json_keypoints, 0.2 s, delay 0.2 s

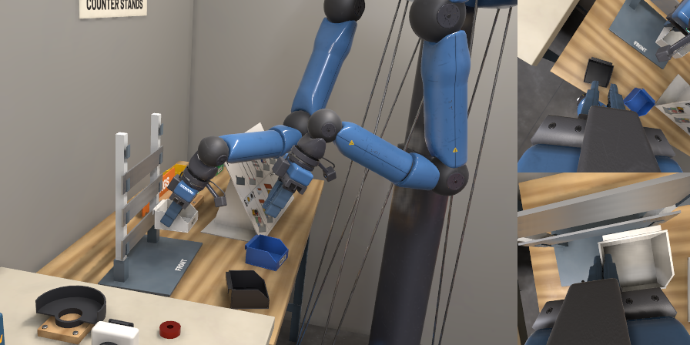R 585 -61 129, 43 -22 -88, -47 -88 -1, 7. L 388 149 234, 44 -12 -89, -11 -99 8, 20. Base. Camera 825 1250 695, -32 -90 -30, -95 32 8
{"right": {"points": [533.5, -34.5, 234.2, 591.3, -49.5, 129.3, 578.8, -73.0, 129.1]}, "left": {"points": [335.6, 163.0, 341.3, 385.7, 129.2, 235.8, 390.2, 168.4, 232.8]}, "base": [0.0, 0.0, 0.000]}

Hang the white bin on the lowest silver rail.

{"right": {"points": [535.5, -30.9, 233.6, 593.5, -49.3, 129.8, 584.2, -66.9, 129.6]}, "left": {"points": [300.6, 176.7, 330.6, 356.4, 146.6, 226.9, 363.3, 185.6, 226.8]}, "base": [0.0, -0.1, 0.000]}
